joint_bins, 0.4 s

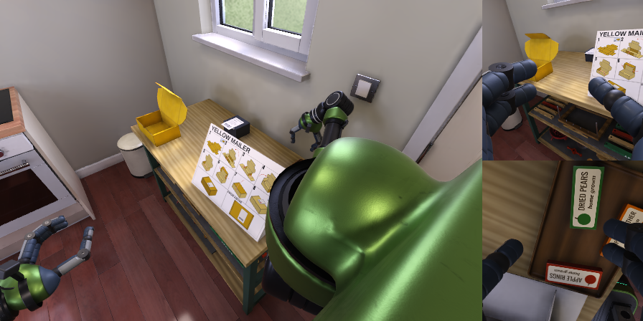R joints 75 49 67 46 -102 106, 341 -836 191, 11 -8 -99, -97 -23 -9, 70, tips 0 -44 145, 12 43 147, -12 43 146. L joints -5 15 116 87 -100 27, 542 -46 336, 47 -88 2, -85 -46 -26, 45, tips 0 32 146, 12 -30 147, -12 -30 147. Torso joints 529. Base. Head -52 42. Camera 84 -69 782, 46 -58 -67, -79 -62 0

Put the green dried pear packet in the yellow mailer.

124 120 115 99 164 119 142 128 128 128 128 128 128 128 128 128 128 128 128 128 128 128 92 128 128 128 128 128 128 128 128 128 128 128 128 128 128 128
